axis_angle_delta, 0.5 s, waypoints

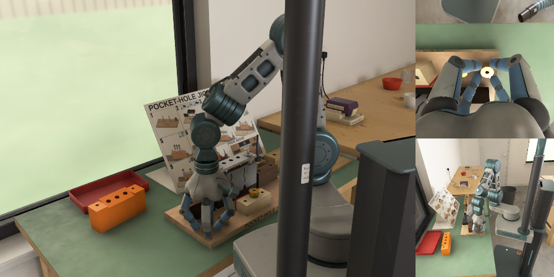R 282 206 21, 0 0 -100, 38 92 0, 33, tips 0 -21 157, 27 0 157, 0 31 157, -22 0 158. Base. Camera -545 454 609, 89 -27 -37, -31 -95 -4

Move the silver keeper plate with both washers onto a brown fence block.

position: 2.2 -3.4 11.0; rotation: -0.59 0.80 -0.13 0.2; gripper: 8.1; thumb: 0.0 -2.9 0.1; index: 2.4 0.0 0.0; middle: 0.0 1.9 0.0; ring: -2.9 0.0 -0.1
